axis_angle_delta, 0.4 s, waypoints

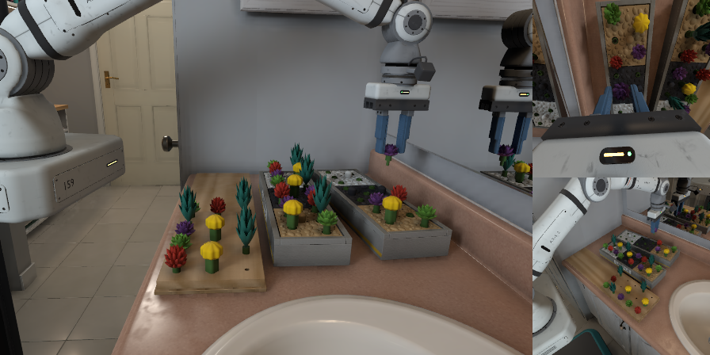R 757 100 161, -1 0 -100, -95 -30 1, 33. Base. Camera 577 -630 302, -8 96 -28, 100 9 2

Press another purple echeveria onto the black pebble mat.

position: 1.1 0.8 -4.8; rotation: -0.11 -0.20 -0.97 1.8; gripper: 2.3
base: 0.0 0.0 0.0
